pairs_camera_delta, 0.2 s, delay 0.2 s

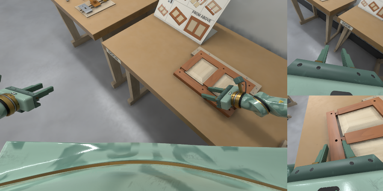R 312 -15 660, -54 -23 81, 74 -59 33, 46. L -393 -30 538, 23 -42 88, 96 25 -13, 40. Base. Camera 1469, 0 -47 -88

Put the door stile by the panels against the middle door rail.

R: position x=-27 y=+0 z=-25 rotation rx=+0.1 ry=+0.1 rz=+0.0 grip=+1 | L: position x=+0 y=+0 z=+0 | base forward=+0 left=+0 turn_left=+0.0
